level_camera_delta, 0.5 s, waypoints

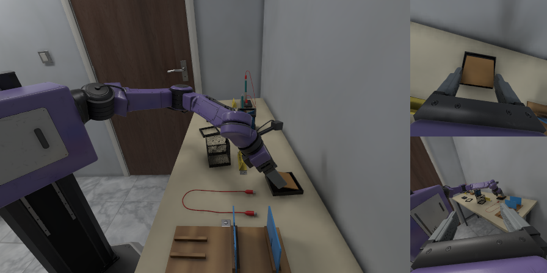R -419 143 117, 66 7 75, 75 4 -66, 94. L 180 396 470, 57 82 0, 0 0 -100, 73. Base. Camera 444, -4 47 88, 100 9 0

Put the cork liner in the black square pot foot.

L504513501500500493497 B500500500
